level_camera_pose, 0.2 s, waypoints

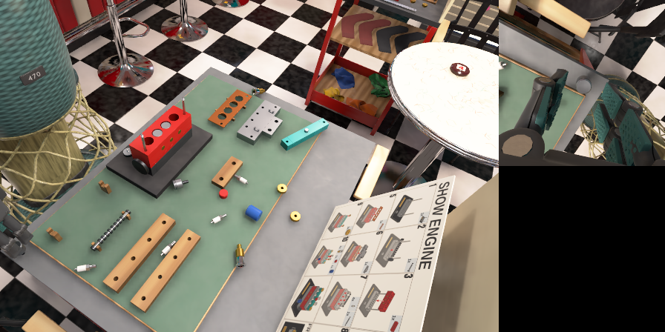R -411 641 272, -1 100 0, -95 0 33, 47. Base. Camera 724, 8 80 60, 100 -10 0
R397660318499600500405500533047 B500500500

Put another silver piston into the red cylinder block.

R397663318500600501406500533047
